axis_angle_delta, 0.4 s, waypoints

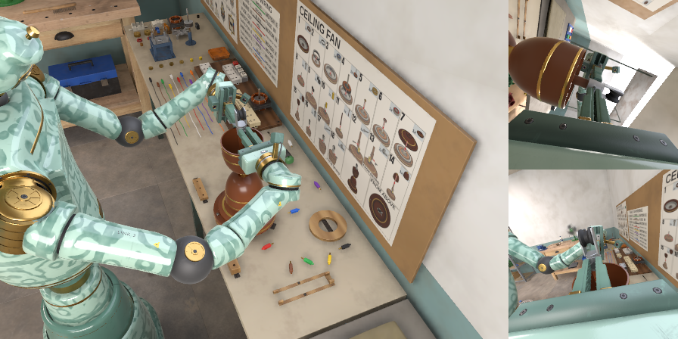R 555 -29 372, -8 100 2, 100 8 -1, 10. L 553 36 367, 1 -100 0, 15 1 99, 2. Base. Camera 250 -867 1103, 26 67 -70, 93 -37 -1

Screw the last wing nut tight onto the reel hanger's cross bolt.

right position: 0.1 0.0 -0.1; rotation: -0.76 0.65 0.01 0.3; gripper: 0.0
left position: -0.1 0.0 -0.2; rotation: -0.03 -1.00 -0.06 6.3; gripper: 0.0
base: 0.0 0.0 0.0
